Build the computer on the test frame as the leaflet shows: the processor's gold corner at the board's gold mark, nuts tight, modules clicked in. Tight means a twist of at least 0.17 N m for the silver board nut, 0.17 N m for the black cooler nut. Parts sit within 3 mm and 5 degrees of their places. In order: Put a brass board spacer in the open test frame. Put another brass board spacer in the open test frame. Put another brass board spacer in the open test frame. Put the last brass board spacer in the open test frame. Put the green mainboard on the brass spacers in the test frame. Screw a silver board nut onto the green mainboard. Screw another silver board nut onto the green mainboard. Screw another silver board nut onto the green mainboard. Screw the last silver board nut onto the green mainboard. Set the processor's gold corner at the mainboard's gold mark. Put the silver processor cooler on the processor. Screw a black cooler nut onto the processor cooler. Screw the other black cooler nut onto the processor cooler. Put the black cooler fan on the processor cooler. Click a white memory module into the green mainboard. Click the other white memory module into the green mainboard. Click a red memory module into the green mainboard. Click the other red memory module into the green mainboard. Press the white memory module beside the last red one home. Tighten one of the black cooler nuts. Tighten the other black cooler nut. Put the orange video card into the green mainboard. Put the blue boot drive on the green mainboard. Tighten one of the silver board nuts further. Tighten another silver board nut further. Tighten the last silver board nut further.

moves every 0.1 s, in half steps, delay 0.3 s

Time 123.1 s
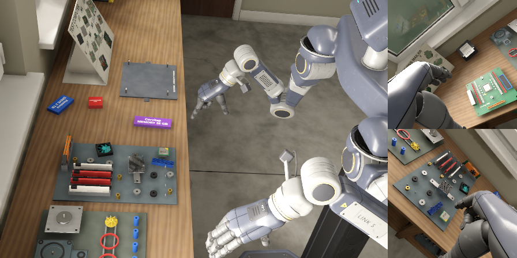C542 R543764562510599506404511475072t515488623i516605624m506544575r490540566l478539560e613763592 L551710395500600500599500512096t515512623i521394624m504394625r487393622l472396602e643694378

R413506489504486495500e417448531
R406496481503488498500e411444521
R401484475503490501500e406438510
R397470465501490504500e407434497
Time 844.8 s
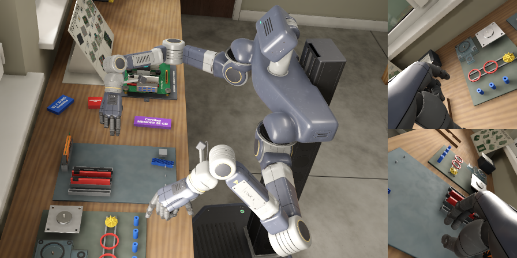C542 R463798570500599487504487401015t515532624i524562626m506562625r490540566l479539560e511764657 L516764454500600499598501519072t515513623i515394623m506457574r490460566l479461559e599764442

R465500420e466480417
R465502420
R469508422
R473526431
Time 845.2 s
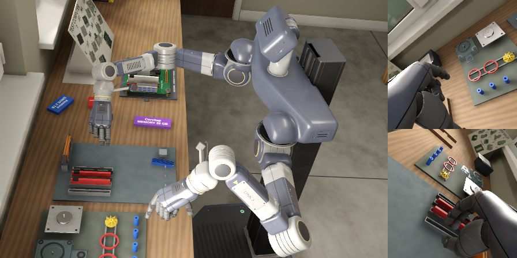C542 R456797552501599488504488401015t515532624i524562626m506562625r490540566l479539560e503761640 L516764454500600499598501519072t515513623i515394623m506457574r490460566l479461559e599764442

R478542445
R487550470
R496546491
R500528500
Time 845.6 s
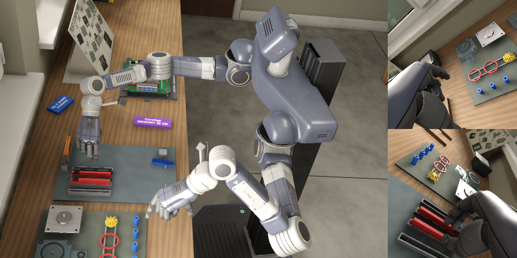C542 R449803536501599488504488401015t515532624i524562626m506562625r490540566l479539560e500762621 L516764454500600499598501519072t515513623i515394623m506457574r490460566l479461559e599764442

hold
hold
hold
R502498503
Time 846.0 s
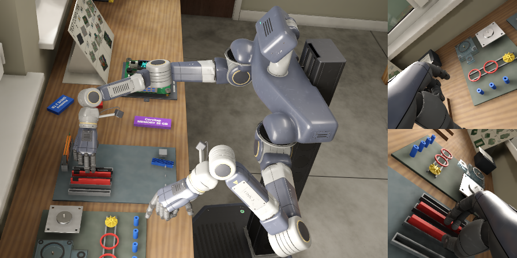C542 R448810535500599488504488401015t515532624i524562626m506562625r490540566l479539560e500765619 L516764454500600499598501519072t515513623i515394623m506457574r490460566l479461559e599764442

hold
hold
hold
hold
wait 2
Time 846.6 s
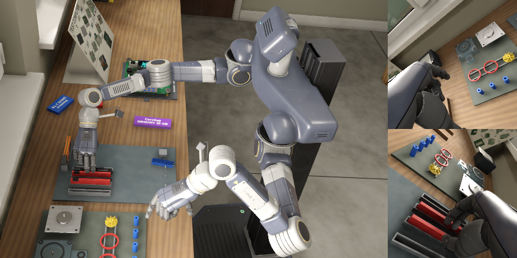C542 R448810535500599488504488401015t515532624i524562626m506562625r490540566l479539560e500765619 L516764454500600499598501519072t515513623i515394623m506457574r490460566l479461559e599764442

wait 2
R502508499507498500500
R502516496513498501500e497482471
R502518496513500501500e499486474
R502518499510502501500
R503518501504500499500
R502514503
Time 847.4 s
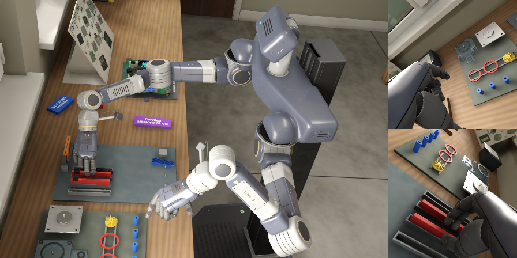C542 R448813534500600495504495400015t515532624i524562626m506562625r490540566l479539560e500763615 L516764454500600499598501519072t515513623i515394623m506457574r490460566l479461559e599764442

R502506503
hold
hold
hold
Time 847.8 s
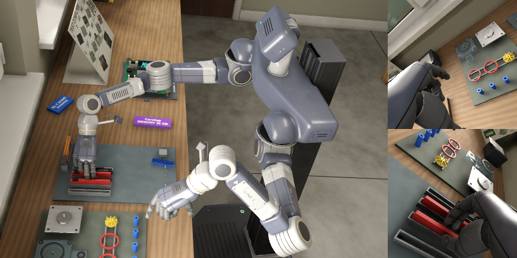C542 R448815534500600496504496400015t515532624i524562626m506561625r490540566l479539560e500764614 L516764454500600499598501519072t515513623i515394623m506457574r490460566l479461559e599764442

R502504503
Rt500504500i500494499m500496500
hold
Rt500504500i500494500m500496500
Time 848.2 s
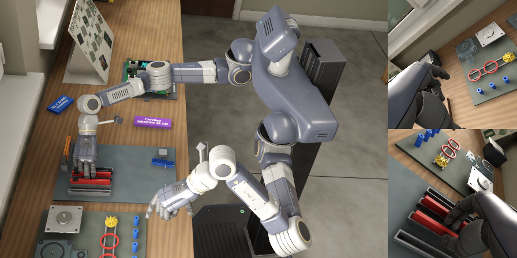C542 R448815534500600496504496400015t515532624i524562626m506561625r490540566l479539560e500764614 L516764454500600499598501519072t515513623i515394623m506457574r490460566l479461559e599764442

Rt500504500i500496500m500496500
Rt500504500i500496500m500495500
Rt500499500i500499500m500496500
Rt500504498i499497499m500499499
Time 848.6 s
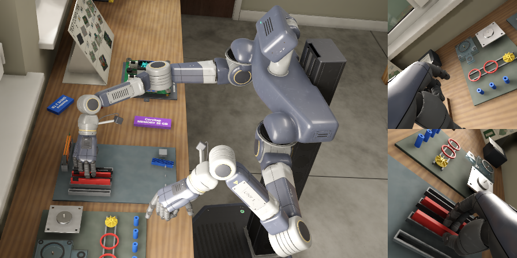C542 R448815534500600496504496400006t515536624i524556626m506557625r490540566l479539560e500764614 L516764454500600499598501519072t515513623i515394623m506457574r490460566l479461559e599764442

Rt501512496i498494498m500496498r500500497l500500498
Rt502519493i498492497m499494496l501500497
Rt502519493i498491496r500500497
Rm499492496r500500497l501501497
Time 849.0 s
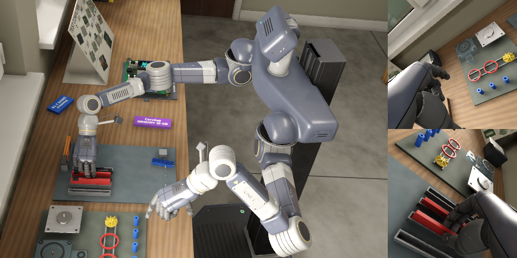C542 R448815534500600497504497400003t515536624i524555625m506555625r490540566l479539559e500764614 L516764454500600499598501519072t515513623i515394623m506457574r490460566l479461559e599764442

Rr500500497
Rl500500498
Rm500493497r500500497l500500498
hold
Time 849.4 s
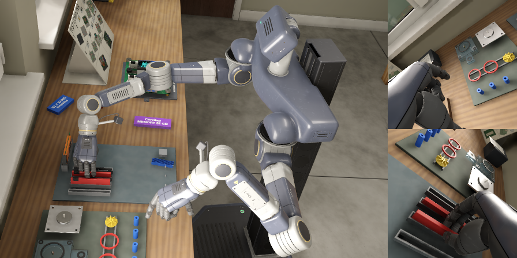C542 R449815534500600497505497400002t515538624i524554625m506555624r490540561l479540555e500764614 L516764454500600499598501519072t515513623i515394623m506457574r490460566l479461559e599764442

Rr500501497l500501498
hold
hold
Rr500501498l500501498
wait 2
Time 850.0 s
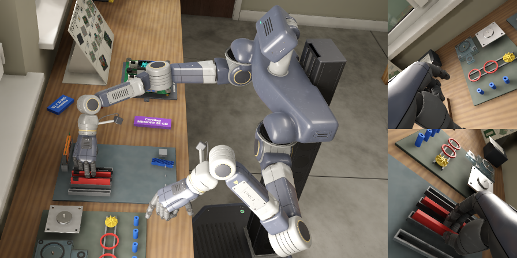C542 R448815534500600497504497400002t515538624i524554625m506555625r490541557l478541552e500764614 L516764454500600499598501519072t515513623i515394623m506457574r490460566l479461559e599764442

Rr500502499
hold
R502492503
R502468503
R503438505
R505414511
R510410529501500502500e496454534
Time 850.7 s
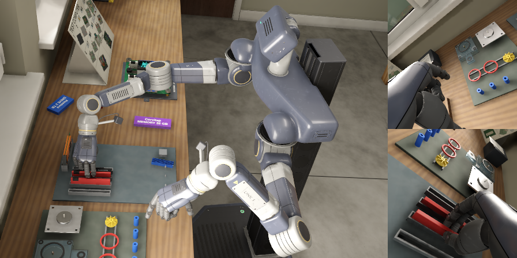C542 R448814534500600497504497400002t515538624i524555625m506555625r490543556l478541551e500763614 L516764454500600499598500519072t515513623i515394623m506457574r490460566l479461559e599764442

R517424558
R522446584
R527468598500500500500
R528486604501500502500e520500598
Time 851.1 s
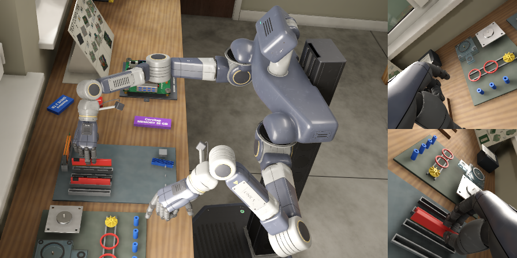C542 R450797538499600497505498400002t515538624i524555625m506555625r490543556l478541551e499754623 L516765454500600500598501519072t515513623i515394623m506457574r490460566l479461559e598764442

R528494604e529506594
R528498604501500502500e536512589
R528500604e538508583
R530502605e541508576
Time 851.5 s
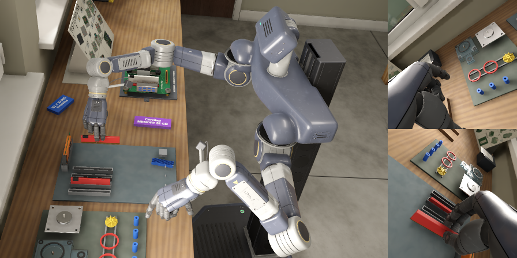C542 R455791560498600498504498400002t515538624i524554625m506555625r490543556l478541551e504754645 L516764454500600499598500519072t515513623i515394623m506457574r490460566l479461559e599764442

R527498605e548512571
R528498604501500502500i498491497m499492496r499500500l500501500e552512566
R528498604e553508561
R528500604503500501500e553510554
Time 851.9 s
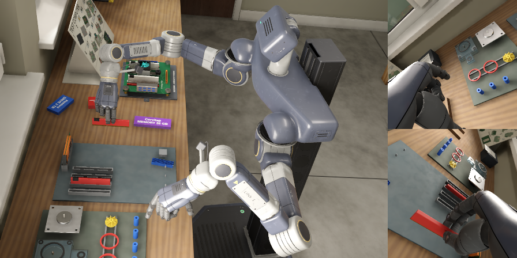C542 R461791583497600498504498400002t515538624i524554625m506555625r490543556l478541551e514757664 L516764454500600499598501519072t515513623i515394623m506457574r490460566l479461559e599764442

R527500602e554508548
R527498602501500502500e557504546
R528498604e556504540
R528498604e554506534
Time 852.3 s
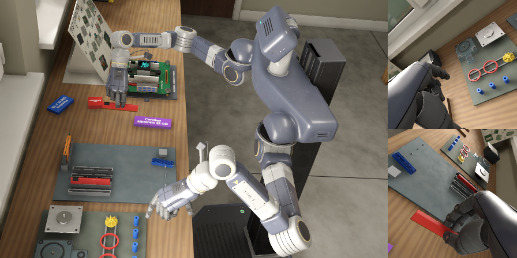C542 R467791606495600499504499400002t515538624i524555626m506555625r490543556l478542551e527759677 L516764454500600499598501519072t515513623i515394623m506457574r490460566l479461559e599764442

R527500602503500501500e553506529
R527500602e551500526
R528498604e549496523
R528498604501500502500e543502517
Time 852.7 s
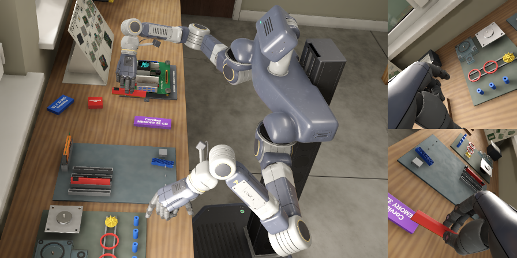C542 R473790629494600499504500400002t515538624i524555626m506555625r490543556l478542551e540760685 L516764454500600499598501519072t515513623i515394623m506457574r490460566l479461559e599764442

R527502602e539498515
R527512598503500501500
R525532587503500501500
R519550564501500502500
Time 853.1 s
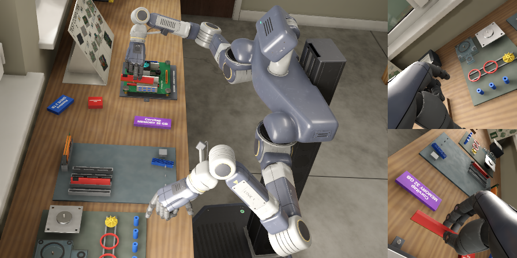C542 R479791653493600500504500400002t515538624i524555626m506555625r490543556l478542551e551760690 L516764454500600499598501519072t515513623i515394623m506457574r490460566l479461559e599764442

R511558534e514522500
R504548509
R502524499
R502506499
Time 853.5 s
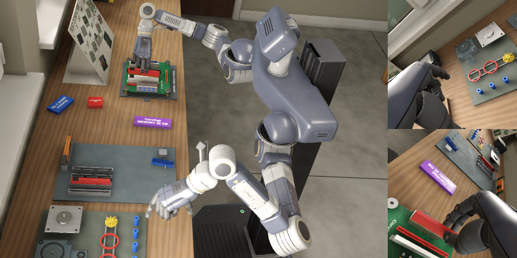C542 R484799669492600501504501400002t515538624i524555626m506555625r490543556l478542551e557765691 L516764454500600499598501519072t515513623i515394623m506457574r490460566l479461559e598764442

hold
hold
hold
hold
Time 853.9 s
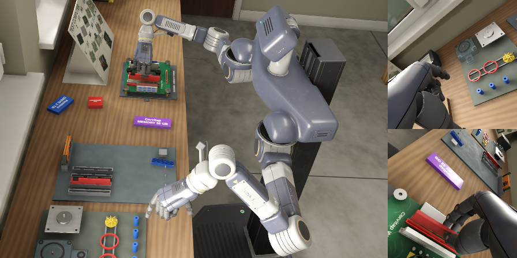C542 R484804670492600501504501400002t515538624i524555626m506555625r490543556l478542551e557766690 L516764454500600499598501519072t515513623i515394623m506457574r490460566l479461559e599764442

hold
hold
hold
hold
R502498499
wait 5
Rt501517494i498490496
hold
hold
hold
hold
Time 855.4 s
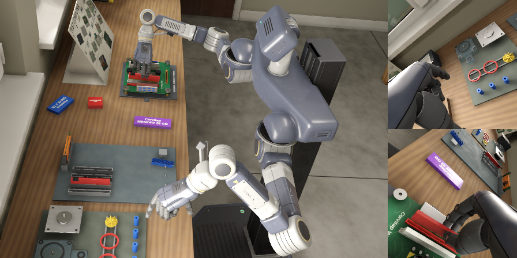C542 R484804670492600501504502400002t515538624i524554625m506555625r490543556l478542551e557766690 L516764454500600499598501519072t515513623i515394623m506457574r490460566l479461559e599764442

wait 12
R500500500t503517494
R500504500
R499506498
R497508499
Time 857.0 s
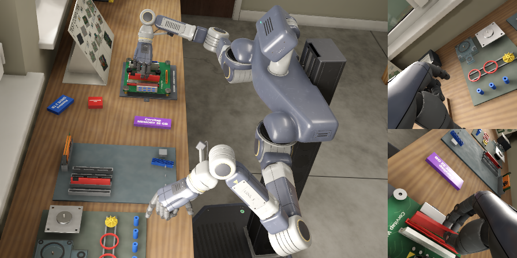C542 R484804670492600501504502400002t515538624i524554625m506555625r490543556l478542551e557766690 L516764454500600499598501519072t515513623i515394623m506457574r490460566l479461559e599764442

R497508499501500502500
R500508500
R503508501
R503508501
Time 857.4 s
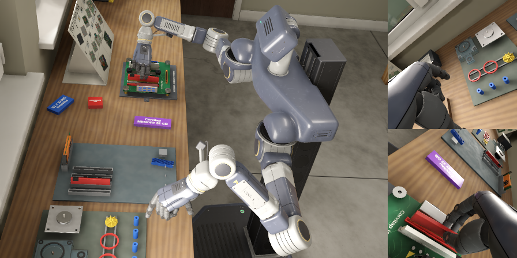C542 R483806670492600502504502400002t515538624i524554625m506555625r490543556l478542551e556767690 L516764454500600499598501519072t515513623i515394623m506457574r490460566l479461559e599764442

R502508499
R502506499
R503504501
R504502499
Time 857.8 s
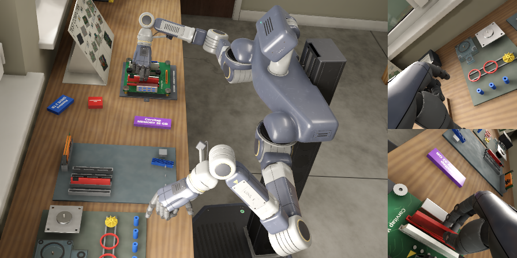C542 R483808670492600502504502400002t515538624i524554625m506555625r490543556l478542551e557768690 L516764454500600499598501519072t515513623i515394623m506457574r490460566l479461559e599764442

R504502499
hold
hold
R503500501
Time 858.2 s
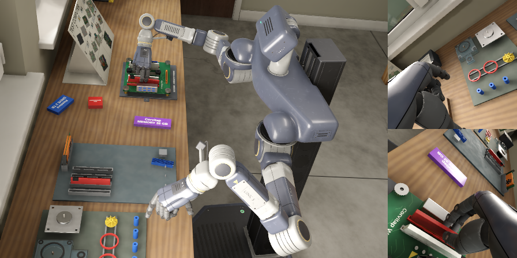C542 R483809670492600502504502400002t516537624i524554625m506555625r490543556l478542551e557769690 L516764454500600499598501519072t515513623i515394623m506457574r490460566l479461559e598764442

R503500501
hold
hold
hold
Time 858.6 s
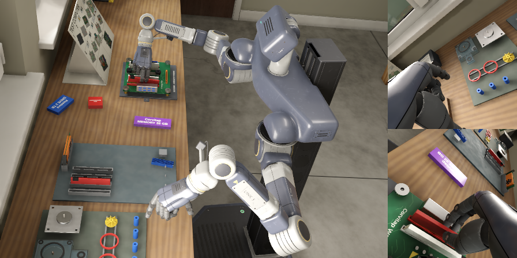C542 R483809670492600502504502400002t516537624i524554625m506555625r490543556l478542551e557769690 L516764454500600499598501519072t515513623i515394623m506457574r490460566l479461559e598764442

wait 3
R502494499
R502490499
R502486499
R503484501
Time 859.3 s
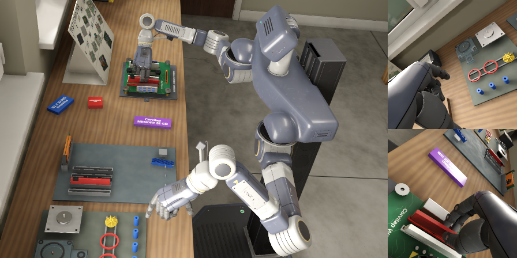C542 R483809670492600502504502400002t516537624i524554625m506555625r490543556l478542551e557769690 L516764454500600499598501519072t515513623i515394623m506457574r490460566l479461559e598764442

hold
hold
hold
R500498500
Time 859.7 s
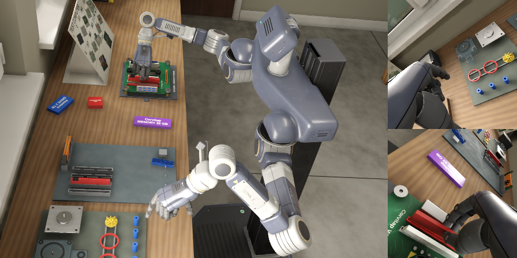C542 R484806670492600502504502400002t516537624i524554625m506555625r490543556l478542551e557768690 L516764454500600499598501519072t515513623i515394623m506457574r490460566l479461559e598764442

hold
hold
hold
hold
hold
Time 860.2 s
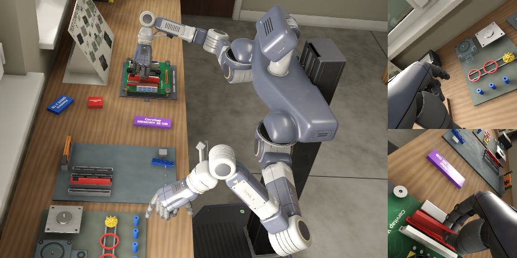C542 R483806670492600502504502400002t515537624i524554625m506555625r490543556l478542551e557768690 L516764454500600499598501519072t515513623i515394623m506457574r490460566l479461559e599764442

hold
hold
hold
hold
Rt501517494i497490496
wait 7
R499502498499500496500
R496506498500500493500
R496510498500500493500
R500510500501500494500e487492499
R501506502501500497500
R503504501
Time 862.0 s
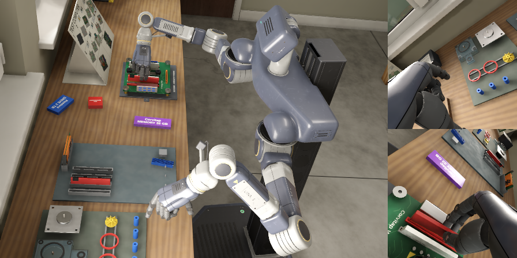C542 R483807670495600502504502400002t515537624i524554625m506555625r490543556l478542551e554768689 L516764454500600499598501519072t515513623i515394623m506457574r490460566l479461559e598764442

hold
R504502499
R503502501
hold
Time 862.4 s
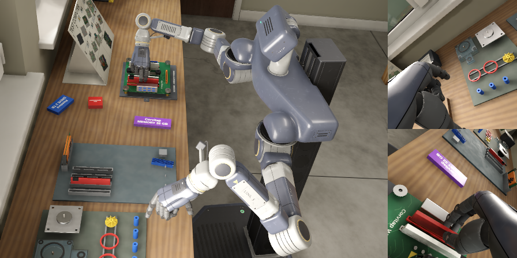C542 R483809670497600502504502400002t515537624i524554625m506555625r490543556l478542551e554767689 L516764454500600499598501519072t515513623i515394623m506457574r490460566l479461559e599764442

hold
hold
hold
hold
hold
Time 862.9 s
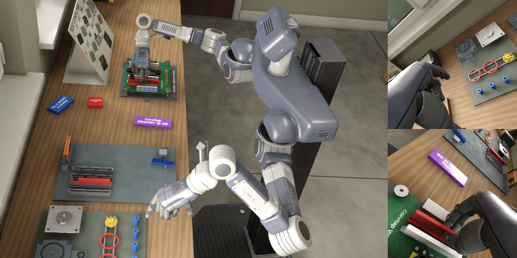C542 R483809670497600502504502400002t515537624i524554625m506555624r490543556l478542551e554767689 L516764454500600499598501519072t515513623i515394623m506457574r490460566l479461559e598764442

R502496499
R502490499
R503486501
R503486501
R502490499
hold
R503498501
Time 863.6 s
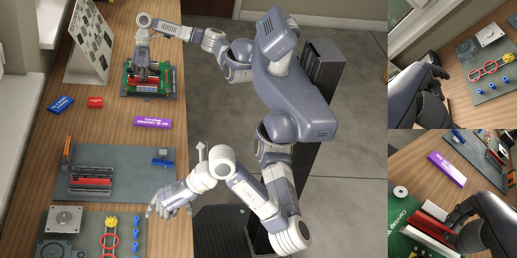C542 R483807670497600502504502400002t515537624i524554625m506555625r490543556l478542551e554766690 L516764454500600499598500519072t515513623i515394623m506457574r490460566l479461559e599764442

hold
hold
hold
hold
hold
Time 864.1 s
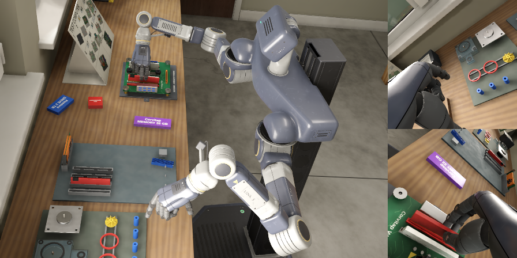C542 R483807670497600502504502400002t515537624i524554625m506555625r490543556l478542551e554766690 L516764454500600499598501519072t515513623i515394623m506457574r490460566l479461559e599764442

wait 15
R502500499
R499502498499498498500
R497506499499498496500
R497508499499500496500
R500508500498500497500
R503508501
R504506499
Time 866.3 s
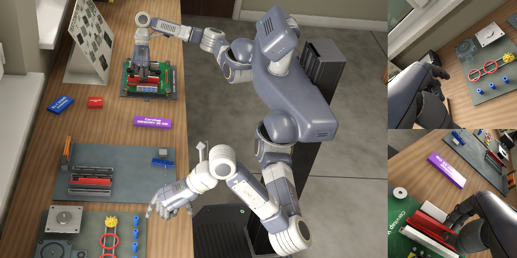C542 R483808670499600501505501400002t515537624i524554625m506555625r490543556l478542551e552766689 L516764454500600499598501519072t515513623i515394623m506457574r490460566l479461559e599764442

R504504499
hold
R503502501
hold
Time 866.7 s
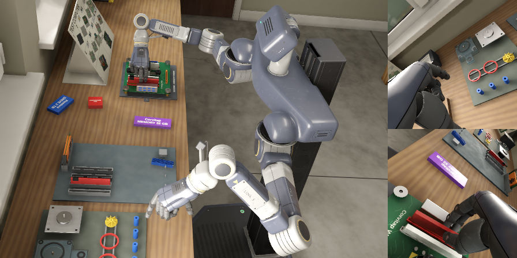C542 R483810669501600500505500400002t515537624i524554625m506554624r490543556l478542551e552767689 L516764454500600499598501519072t515513623i515394623m506457574r490460566l479461559e599764442

R504502499
hold
hold
Rt501517494m500494497
hold
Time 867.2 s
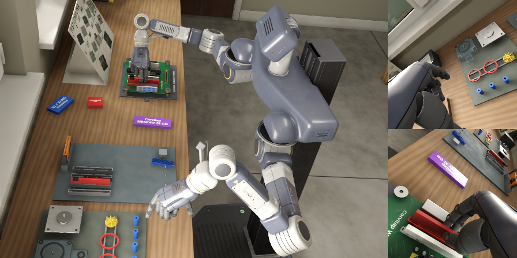C542 R483810669500600500505500400002t515537624i524554625m506554624r490543556l478542551e552767689 L516764454500600499598501519072t515513623i515394623m506457574r490460566l479461559e599764442

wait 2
R503498501500500500500
hold
R502500499
hold
R503498501
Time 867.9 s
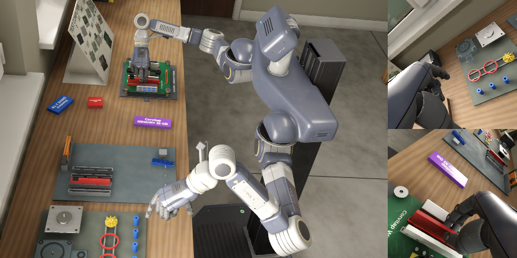C542 R483809670500600501504501400002t515537624i524554625m506555625r490543556l478542551e552767689 L516764454500600499598501519072t515513623i515394623m506457574r490460566l479461559e599764442

hold
hold
hold
hold
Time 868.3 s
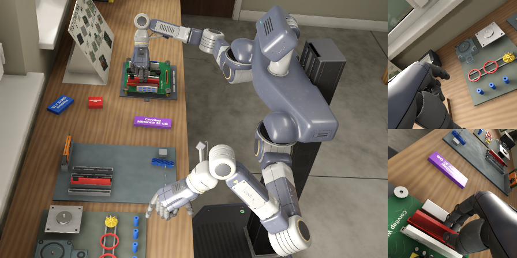C542 R483809670500600501504501400002t515537624i524554625m506555625r490543556l478542551e552767689 L516764454500600499598501519072t515513623i515394623m506457574r490460566l479461559e599764442

R502500499t501508497i499495498m500497498
Rt500499500i500501500m500501500
Rt500498500i500502500m500502500
Rt500497500i500503500m500503500
Rt500497500i500503500m500503500
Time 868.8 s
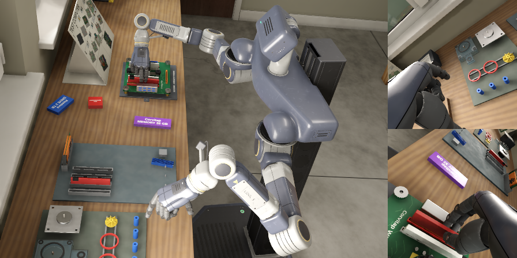C542 R483809670500600500505500400003t515537624i524555625m506555625r490543556l478542551e552767689 L516764454500600499598501519072t515513623i515394623m506457574r490460566l479461559e599764442

hold
Rt500499500i500503500m500502500r500499502l500499501
Rl500500503
hold
